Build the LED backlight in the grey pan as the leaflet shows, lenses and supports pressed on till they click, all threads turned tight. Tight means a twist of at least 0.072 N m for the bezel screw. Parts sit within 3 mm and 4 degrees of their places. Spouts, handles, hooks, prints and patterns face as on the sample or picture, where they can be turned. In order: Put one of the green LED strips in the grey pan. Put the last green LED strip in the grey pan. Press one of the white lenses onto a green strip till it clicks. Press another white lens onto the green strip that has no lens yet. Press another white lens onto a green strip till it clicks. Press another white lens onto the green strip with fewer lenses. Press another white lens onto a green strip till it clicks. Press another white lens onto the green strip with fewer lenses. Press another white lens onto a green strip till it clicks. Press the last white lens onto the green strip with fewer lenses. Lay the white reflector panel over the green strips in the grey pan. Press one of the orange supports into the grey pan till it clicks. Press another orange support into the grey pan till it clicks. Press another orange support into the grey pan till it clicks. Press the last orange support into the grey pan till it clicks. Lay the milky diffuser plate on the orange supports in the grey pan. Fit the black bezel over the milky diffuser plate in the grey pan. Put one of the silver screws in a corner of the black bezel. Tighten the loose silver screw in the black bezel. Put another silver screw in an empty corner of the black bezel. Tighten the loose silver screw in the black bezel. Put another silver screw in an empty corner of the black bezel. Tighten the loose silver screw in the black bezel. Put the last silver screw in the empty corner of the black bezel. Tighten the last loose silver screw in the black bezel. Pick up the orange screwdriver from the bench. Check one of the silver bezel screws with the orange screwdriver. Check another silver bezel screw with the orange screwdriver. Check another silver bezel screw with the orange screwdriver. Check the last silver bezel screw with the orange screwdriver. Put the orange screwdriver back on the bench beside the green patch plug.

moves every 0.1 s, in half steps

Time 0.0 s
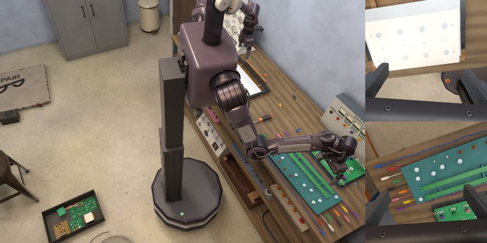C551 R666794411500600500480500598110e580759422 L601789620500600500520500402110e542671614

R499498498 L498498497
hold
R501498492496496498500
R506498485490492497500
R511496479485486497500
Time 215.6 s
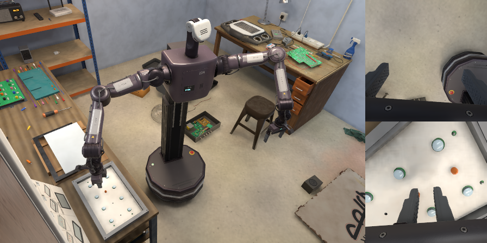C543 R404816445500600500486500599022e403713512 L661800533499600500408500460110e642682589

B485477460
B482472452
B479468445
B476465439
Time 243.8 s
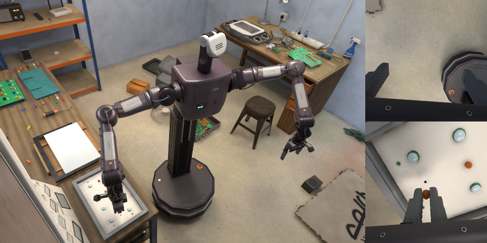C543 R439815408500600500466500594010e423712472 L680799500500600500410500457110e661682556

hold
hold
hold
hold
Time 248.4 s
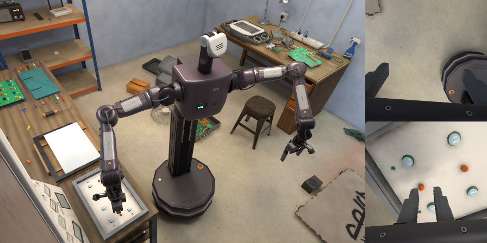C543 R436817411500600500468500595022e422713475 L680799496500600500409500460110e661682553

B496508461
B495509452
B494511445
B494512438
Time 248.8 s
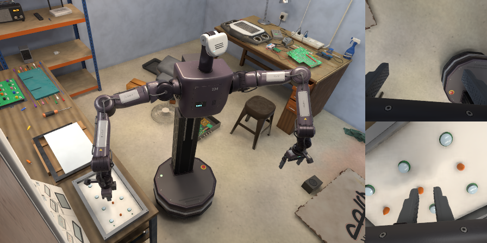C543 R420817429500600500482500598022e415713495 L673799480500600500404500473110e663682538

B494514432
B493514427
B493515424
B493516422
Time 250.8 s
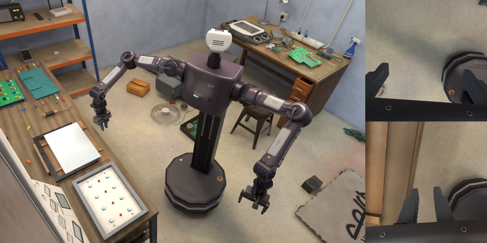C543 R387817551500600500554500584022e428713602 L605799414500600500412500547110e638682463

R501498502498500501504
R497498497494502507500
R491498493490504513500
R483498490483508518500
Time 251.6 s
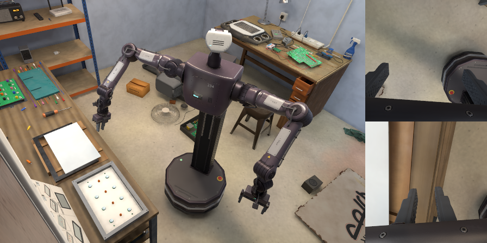C543 R380816546476595480558530575026e430702608 L605799414500600500412500547110e638682463

R475492482474508526500
R475492480471510525500
R474492483471510525500
R474492483471508525500
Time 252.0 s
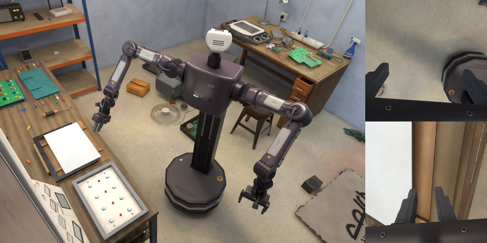C543 R374815542457583464555555563026e431699609 L605799414500600500412500547110e638682463

R475492482471508525500
R475492482470506523500
R475494482470506523500
R478496483470506523500
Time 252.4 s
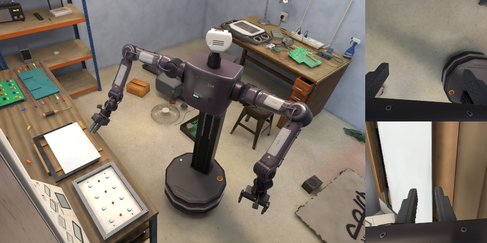C543 R368814538442565451546576546026e430705608 L605799414500600500412500547110e638682463

R481498486472506522500
R485508491480504515500
R491518495490502506500
R497512497
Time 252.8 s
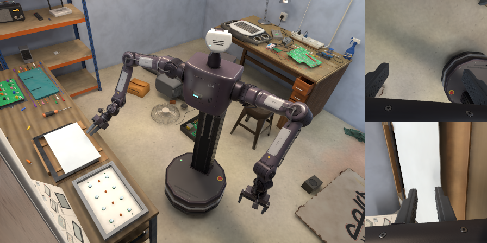C543 R364816536434551444539586532026e431715606 L605799414500600500412500547110e638682463

R502504499
hold
hold
R498512496
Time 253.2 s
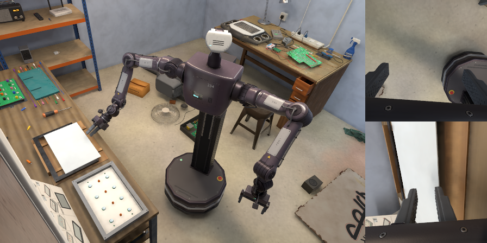C543 R364817536434550444539586532026e431716606 L605799414500600500412500547110e638682463

R493524494501500502500
R489526489
R486520486
R486516486
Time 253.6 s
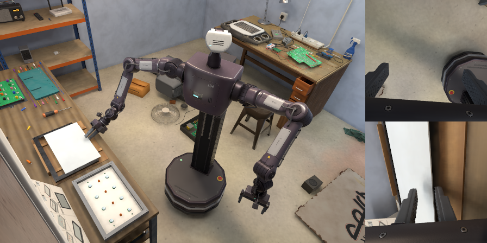C543 R361823533434550444538587532026e431723604 L605799414500600500412500547110e638682463

R487510488
R493504492
hold
R501498502
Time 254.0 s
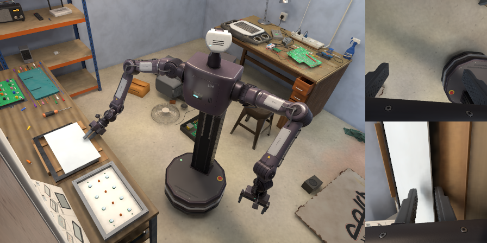C543 R360824531434550444538587532026e431726603 L605799414500600500412500547110e638682463

R501496502500500500474
R501498502
hold
hold
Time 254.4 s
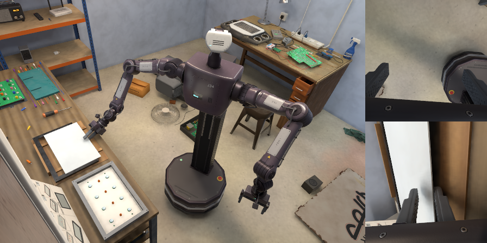C543 R360824531434550444538587533016e431725603 L605799414500600500412500547110e638682463

hold
hold
R503498503500500500500
R501480502497500503500
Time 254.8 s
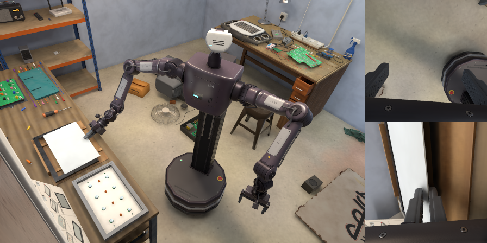C543 R359822531432547443536588530008e432726603 L605799414500600500412500547110e638682463

R497458499494500507500
R497440497491500510500
R496428495490500513500
R503422490493500509500
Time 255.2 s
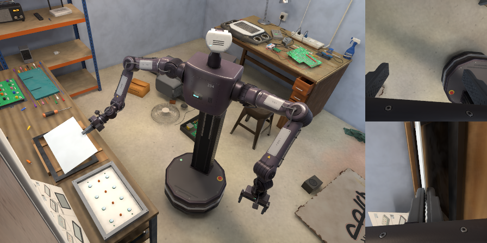C543 R358808530428535440527594523002e431721605 L605799414500600500412500547110e637682463

R514424481497500503500
R540446456498500501500
R565472433
R578490421
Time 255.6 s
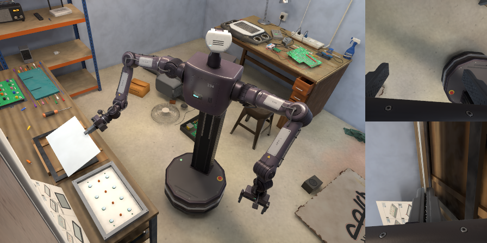C543 R369800519428534440526594522001e430715606 L605799414500600500412500547110e638682463

R575492420
R576496422
R576498422
R578498421e504558466
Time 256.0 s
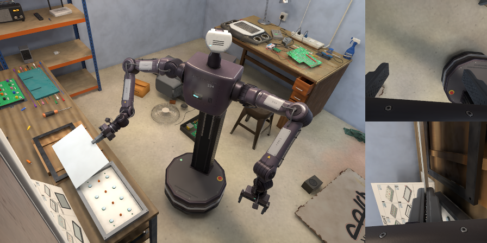C543 R385800501428535440526594522001e431724602 L605799414500600500412500547110e638682463

R578496421e505560459
R576496422
R577498424
R576498422
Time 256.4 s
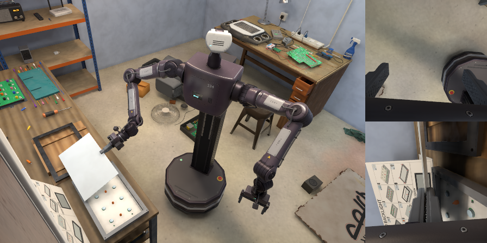C543 R402799483428535440526594522001e433737593 L605799414500600500412500547110e638682463

R576498422
R576498422
R577498424e532556418
R577498424496500502500e536548414
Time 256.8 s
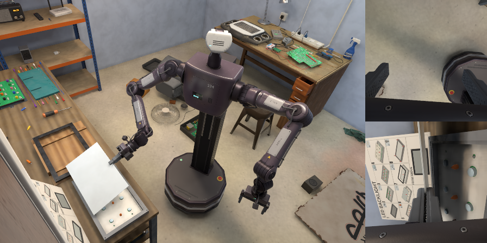C543 R416800467428535440526594522001e439751578 L605800414500600500412500547110e638682463

R576496422
R575498424
R569500431
R554506448
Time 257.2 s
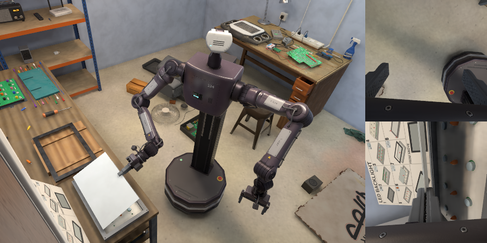C543 R434800448428534440526594521001e449759560 L605800413500600500412500547110e638682463

R534508467
R514506488
hold
R500498504500500500500
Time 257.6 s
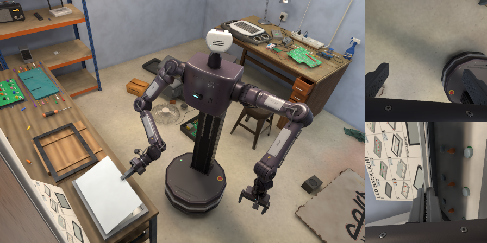C543 R437801445428534440526594521001e453761555 L605800414500600500412500547110e638682463

hold
hold
hold
hold
R497498503
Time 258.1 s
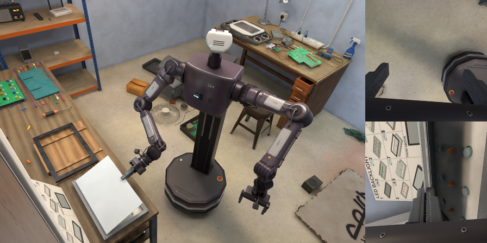C543 R437801445428534440526594522001e453761555 L605800413500600500412500547110e638682463

R495498504
hold
hold
hold
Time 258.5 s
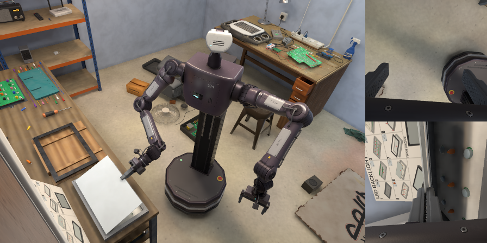C543 R436801445428534440526594522001e453761555 L605800413500600500412500547110e638682463

R499506503499502503500
R499516503
R498514501499500503500
R496508500
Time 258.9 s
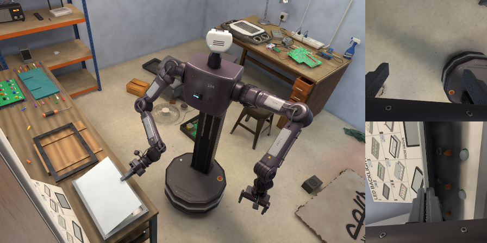C543 R436804445427533440525594522001e454762554 L605800413500600500412500547110e638682463

hold
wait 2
R499500503500500500521
hold
hold
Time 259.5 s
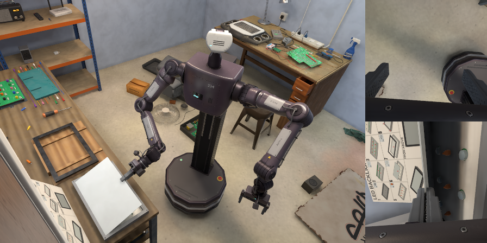C543 R436805445427534440526594522001e454762555 L605800414500600500412500547110e638682463

hold
hold
hold
hold
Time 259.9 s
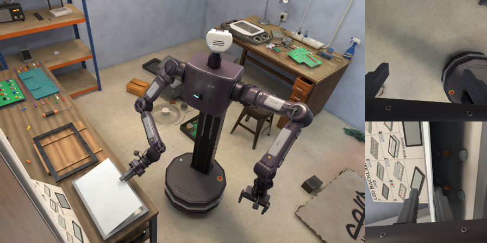C543 R436805445427534440526594522022e454762554 L605800413500600500412500547110e638682463

R499504503503500497500
R501512502507500491500
R502520504512500482500
R502526506517500478500
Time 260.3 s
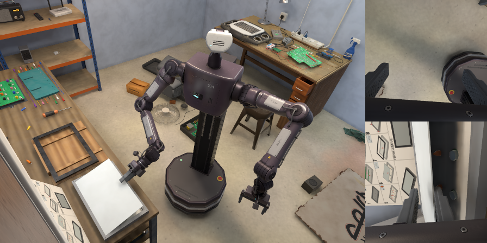C543 R436809445431544443534590528022e454762556 L605800413500600500412500547110e638682463

R503530507521500477500
R505530507522500474500
R507528506520500475500
R507526508520500475500
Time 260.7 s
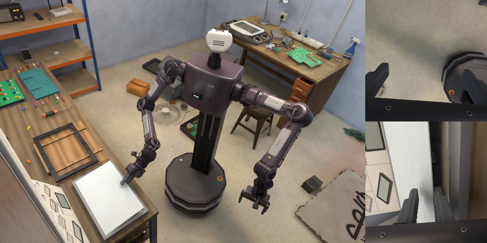C543 R437816446441565452550576541022e456765559 L605800413500600500412500547110e638682463

R507520508520500475500
R506510510521500477500
R510498513518500480500
R512486514513500484500
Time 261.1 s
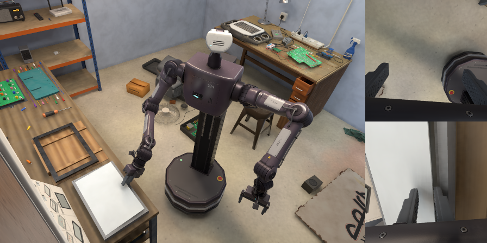C543 R439817448453580462562560551022e464770559 L605800413500600500412500547110e638682463

R514476514
R514474514
R507484512500500500500
hold
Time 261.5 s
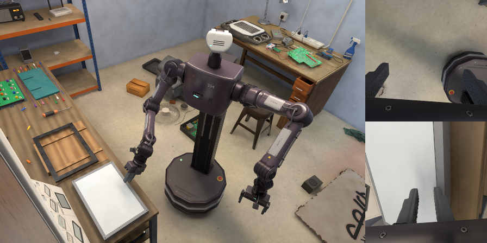C543 R442813450455582464563558552022e465771561 L605800414500600500412500547110e638682463

hold
hold
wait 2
R498498501
R491494499497498503500
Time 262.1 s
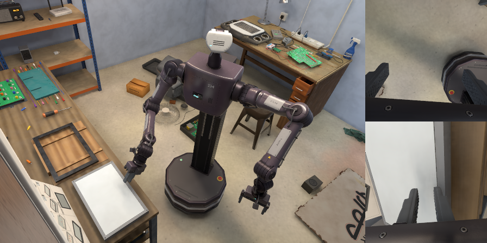C543 R441813450455581463563558552022e465771561 L605800414500600500412500547110e638682463

R484490498496496506500e482492503
R475488497492494507500e473486507
R468484496491492510500e468482511
R464482497490488513500e462478513
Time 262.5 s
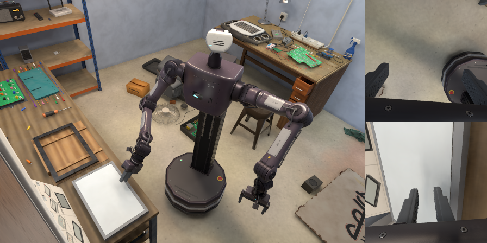C543 R436810448451576457555565552022e459768563 L605800414500600500412500547110e638682463

R461480499490486513500e455474516
R458482502490484513500e450468520
R456484509491482510500e447460524
R457486515493482509500e445452529
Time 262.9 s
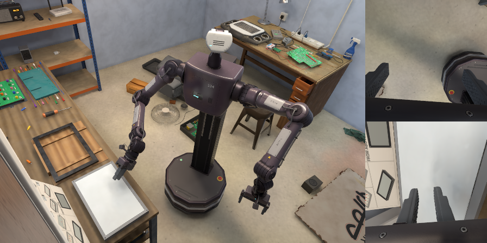C543 R426806449451568446542573553022e448760568 L605800413500600500412500547110e638682463

R455492527496480506500e444446531
R454500540501480502500e444440538
R452506556506482498500e448434543
R448512575509484494500e453430545
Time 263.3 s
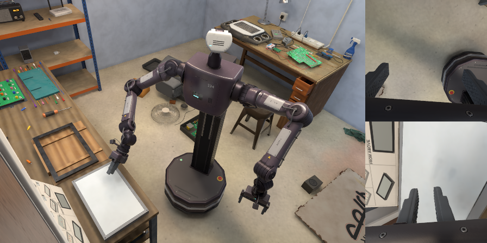C543 R416807459458568440534573560022e436747577 L605800413500600500412500547110e638682463

R447516593513488490500e459424549
R444516611518494486500e466420550
R443514626521500483500e475420551
R447514642526506479500e484424552
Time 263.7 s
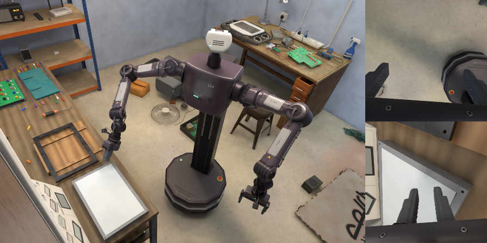C543 R404811485469580450539559570022e428729590 L605799414500600500412500547110e638682463

R450508654528512478500e491422553
R458502662527518476500e499426552
R465494665527522476500e505430550
R474488666527528476500
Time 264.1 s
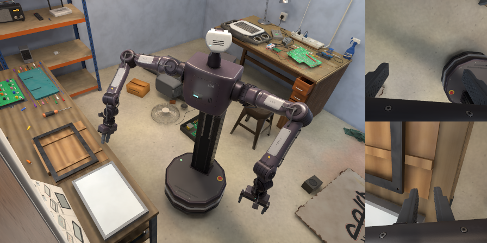C543 R395811521479593471559536572022e428711602 L605799414500600500412500547110e638682463

R485480659524532475500
R495476649521532477500
R503474635520532479500e522456539
R509474619518530482500e523466536
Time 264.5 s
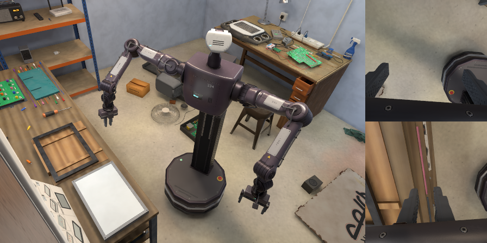C543 R395806552491599490580513558022e433698612 L605799414500600500412500547110e638682463

R513474601514526486500e523472530
R514478583512524487500
R514480566509520490500
R510484546506514493500
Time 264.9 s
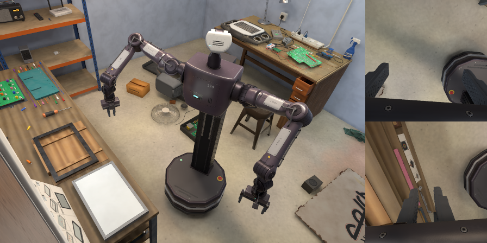C543 R398801569498600499590502544022e438691618 L605799414500600500412500547110e638682463

R509492527505508496500
R505496511
hold
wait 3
R503500501
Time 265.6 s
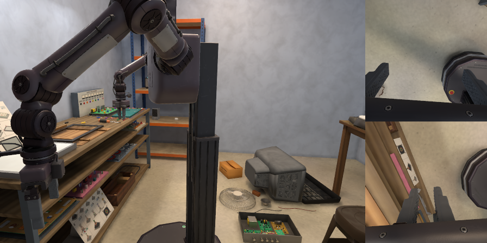C513 R396585629500600500593500462022e459475632 L421584370500600500474500597110e479467380

R501500496
hold
hold
hold
B501499502
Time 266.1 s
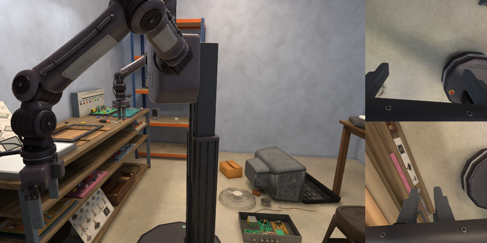C513 R396585629500600500593500462022e459475632 L421584370500600500474500597110e479467380

B505495511
B510490525
B516484540
R497502501 B522479551
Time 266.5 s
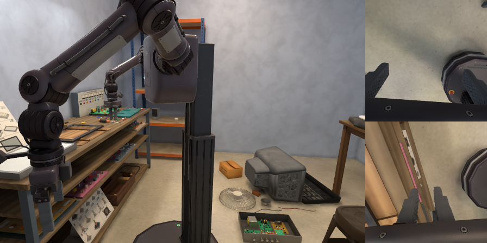C513 R379585622500600500596501471022e445475631 L428584367500600500465500594110e483467382

B527475561
B530473567
B531472571
B531472571
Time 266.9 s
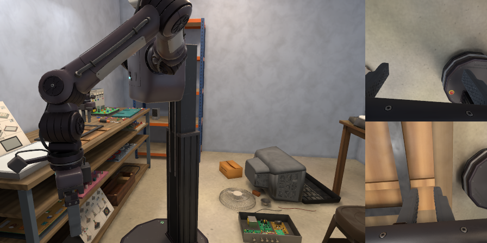C513 R341585603500600500600500492022e406475626 L442584364500600500447500585110e493467389

B529473569
B527476563
B523479554
B518483542
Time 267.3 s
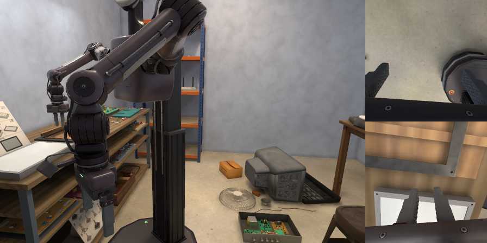C513 R313585580500600500600500510022e370475613 L455584362500600500432500573110e502467397

B512488529
B506494515
hold
hold
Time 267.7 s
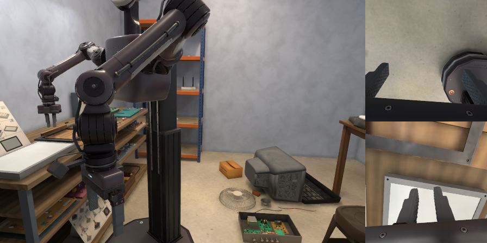C513 R308585574500600500599500514022e361474608 L458584363500600500429500571110e505467400

hold
hold
hold
hold
